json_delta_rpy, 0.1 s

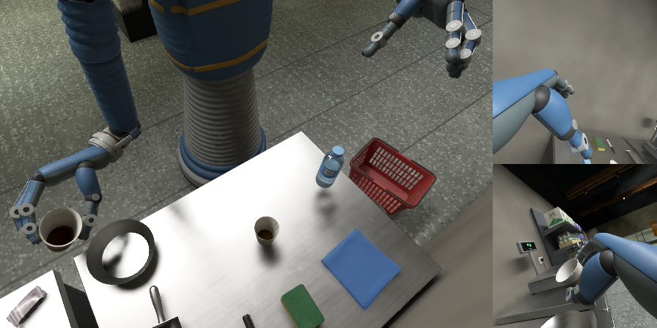R 580 -763 141, 80 -46 -38, -27 -84 47, 64, tips 27 29 198, 37 119 199, 7 117 199, -22 115 194. L 752 84 389, 34 -83 -44, -91 -18 -37, 154, tips 26 17 196, 37 -167 198, 7 -168 200, -22 -169 194. Camera 1017 -562 797, -45 33 -83, 57 82 2

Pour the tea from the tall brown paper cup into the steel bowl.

{"right": {"grip": 0.32}}
